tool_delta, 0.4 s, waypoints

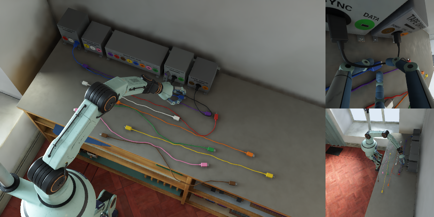R 99 1663 878, 74 66 10, 44 -37 -82, 32, tips 0 -24 146, 21 12 146, -21 12 147. Base. Camera 2512, 0 90 43, 100 0 0

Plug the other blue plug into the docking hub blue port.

R494497508500500500499t500499500i499500500m501500499 B500500500
